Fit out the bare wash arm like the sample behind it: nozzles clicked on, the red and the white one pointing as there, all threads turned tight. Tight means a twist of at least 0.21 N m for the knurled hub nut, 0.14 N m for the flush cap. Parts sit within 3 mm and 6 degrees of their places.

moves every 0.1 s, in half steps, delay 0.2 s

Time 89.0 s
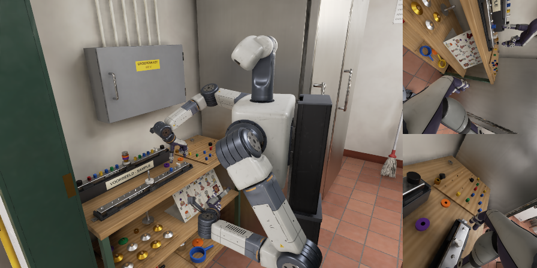C520 R460643554500600500564500577096t515490624i523604624m505599626r490540566l479539560e509561568 L514652477563474573544434439096t515512623i521394624m504394625r487393622l472396602e558639374

R505500504500496500500t500509501i500486501m500490500
R513498516502486499500t500516501i500488501m500488500
R519496528502474499500t500515501i500488500m500488500
R527496538502466499500t500512500i501489500m500488500
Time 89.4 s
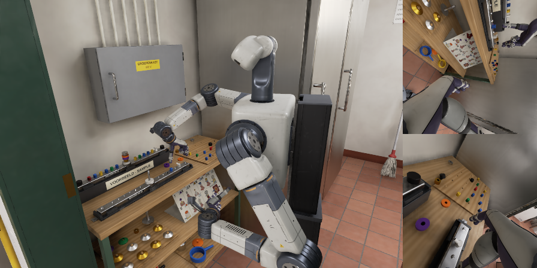C520 R461643554500600500562500578090t515494624i523597626m506599625r490540566l479539560e511561569 L514652477563474573544434439096t515512623i521394624m504394625r487393622l472396602e558639374

R530498541502462499500t500512500i500488500m500488500
R531498542504460498500t500513500i500488500m500488500
R530500541504460498500t500511500i500488500m500488500
R529500543504460498500t500510500i500489500m500488500
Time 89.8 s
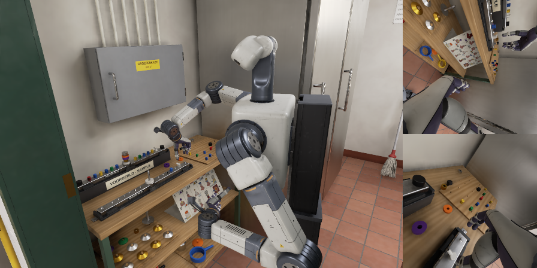C520 R467643563501600502538498592053t515513625i523581625m506582625r490540566l479539560e520557575 L514652477563474573544434439096t515512623i521394624m504394625r487393622l472396602e558639374

R531502542503460501500t500501500i500499500m500498500e564500532
R531502542503460501500t500499500i500498500m500498500e578510536
R531504542503460501500t500500499i500498500m500498500e584524535
R531506542503462501500t500507499i500494499m500494499r500500499l500500499e583524529
